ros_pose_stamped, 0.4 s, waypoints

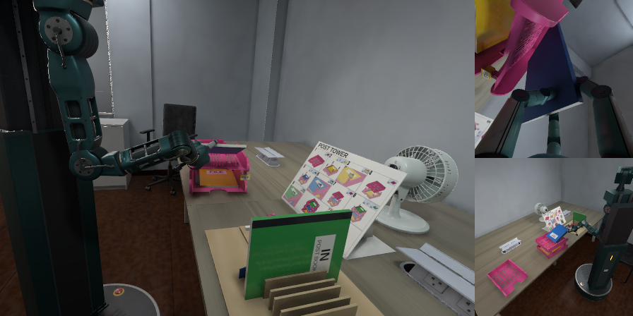R 256 388 975, -25 97 4, -14 -7 99, 32, tips 0 -4 148, 31 18 156, -29 17 156. Base. Camera 783 -418 1211, -42 87 -27, 89 45 7
pose: {position: {x: 0.2563, y: 0.3878, z: 0.9748}, orientation: {x: 0.141, y: -0.679, z: -0.719, w: 0.036}}
gripper: {position: 0.0322}
thumb: {thumb_x: 0.0000, thumb_y: -0.0042, thumb_z: 0.1483}
index: {index_x: 0.0309, index_y: 0.0178, index_z: 0.1560}
middle: {middle_x: -0.0288, middle_y: 0.0166, middle_z: 0.1556}
base: {forward: 0.0000, left: 0.0000, turn_left: 0.000}

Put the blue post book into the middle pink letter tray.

pose: {position: {x: 0.2576, y: 0.3853, z: 0.9265}, orientation: {x: 0.132, y: -0.670, z: -0.730, w: 0.039}}
gripper: {position: 0.0171}
thumb: {thumb_x: 0.0000, thumb_y: 0.0163, thumb_z: 0.1345}
index: {index_x: 0.0197, index_y: 0.0113, index_z: 0.1528}
middle: {middle_x: -0.0189, middle_y: 0.0107, middle_z: 0.1525}
